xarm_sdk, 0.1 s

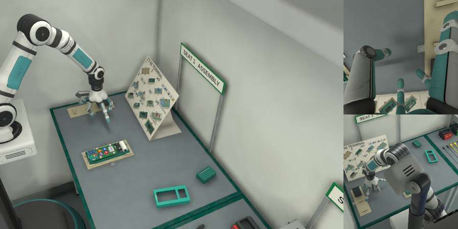R 516 204 71, -1 0 -100, 91 42 -1, 79, tips 0 -48 147, 113 -36 129, 28 39 147, -28 38 147, -113 -37 129. Base. Camera 182 -1125 1182, 40 66 -64, 88 -46 7
arm.set_servo_cartesian([515.9, 204.1, 71.3, -179.6, 0.0, 114.8])
arm.set_gripper_position(427)
arm.move_thumb(0.0, -47.6, 147.0)
arm.move_index(112.6, -36.3, 129.5)
arm.move_middle(28.1, 39.1, 146.9)
arm.move_ring(-27.8, 38.4, 146.8)
arm.move_little(-112.6, -36.8, 129.2)
base.move(0.0, 0.0, 0.0)

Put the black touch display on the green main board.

arm.set_servo_cartesian([536.6, 243.7, 68.1, -179.9, -0.3, 134.8])
arm.set_gripper_position(430)
arm.move_thumb(0.0, -47.7, 146.9)
arm.move_index(112.6, -36.2, 129.6)
arm.move_middle(28.0, 38.9, 146.9)
arm.move_ring(-27.6, 38.4, 146.3)
arm.move_little(-112.0, -36.8, 129.4)
base.move(0.0, 0.1, 0.0)
